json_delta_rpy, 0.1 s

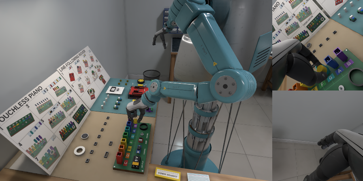R 542 -165 255, 0 0 -100, 100 0 0, 96, tips 15 -12 123, 21 106 124, 4 106 125. L 132 390 105, 0 1 -100, -75 -66 -1, 6, tips 16 -32 124, 16 -61 125, 7 -45 63. Base. Camera -376 774 668, 67 -52 -53, -62 -78 -2

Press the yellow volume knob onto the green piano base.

{"left": {"position": {"x": -6.0, "y": -4.0, "z": -15.8}, "grip": 0.00}}
